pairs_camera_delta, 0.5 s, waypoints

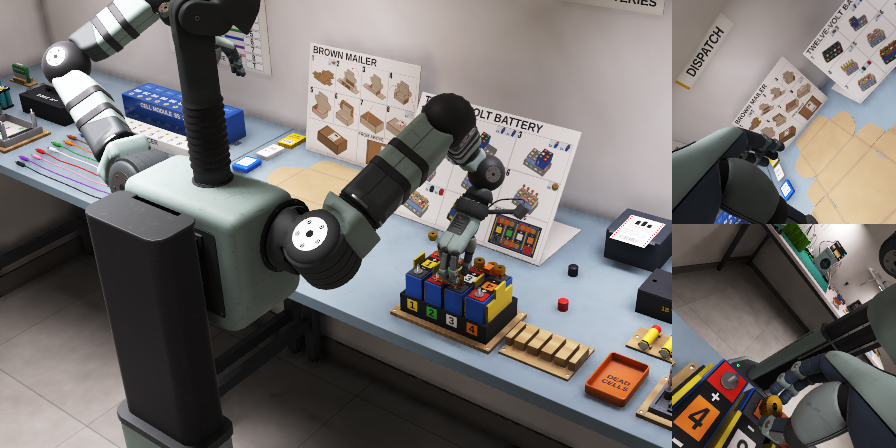R 235 98 1731, 6 87 50, -70 39 -60, 21, tips 12 22 105, 20 56 106, 5 56 105, -8 36 47. L -239 -312 1947, 5 87 50, -63 42 -66, 81, tips 13 10 103, 18 -89 104, 3 -89 105, -11 -90 102. Base. Camera 1087, -6 -87 -50

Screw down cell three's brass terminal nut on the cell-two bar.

R: position x=-1 y=-1 z=+0 rotation rx=-3.9 ry=-57.5 rz=-33.1 grip=+4 thumb thumb_x=+1 thumb_y=-2 thumb_z=+0 index index_x=+0 index_y=+2 index_z=+0 middle middle_x=+0 middle_y=+2 middle_z=+0 ring ring_x=+0 ring_y=-2 ring_z=+7 | L: position x=-2 y=+0 z=+1 rotation rx=-0.1 ry=+0.1 rz=-0.1 | base forward=+0 left=+0 turn_left=+0.0
